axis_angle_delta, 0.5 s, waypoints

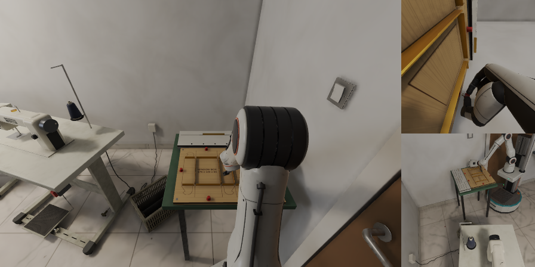R 415 -435 842, -47 -68 -56, 79 -61 9, 0, tips 25 50 154, 26 79 157, 9 63 91, -15 60 82, -31 58 74. Base. Head -23 36. Camera 22 121 1473, 75 -32 -59, -39 -92 0

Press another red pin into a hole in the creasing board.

position: 0.1 0.1 -0.8; gripper: 0.0; thumb: 0.1 0.3 -0.1; index: 0.0 -0.4 -0.2; middle: 0.0 0.0 0.1; ring: 0.0 0.0 0.0; little: 0.1 0.0 0.0
base: 0.0 0.0 0.0
